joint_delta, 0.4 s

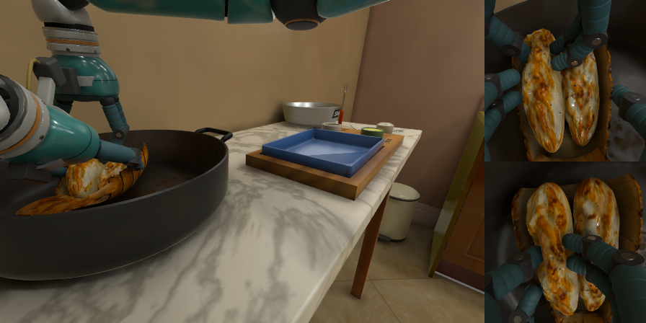R joints 90 44 -68 75 -97 89 -7, 580 -144 964, 12 -2 -99, -55 -84 -5, 17, tips 0 -28 144, 12 5 146, -12 7 145. L joints 67 21 -58 103 18 -68 138, 529 -128 961, 70 -47 -54, -60 -80 -8, 85, tips 0 52 145, 12 -50 147, -12 -51 146. Torso joints 478. Base. Head -46 20. Camera 173 -67 1072, 65 -67 -34, -72 -70 0

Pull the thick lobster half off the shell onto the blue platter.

R506509505531509512522484t500524491i500480490m500482492 L499500499500498499501501t500500500i500500500m500500500 B500500500
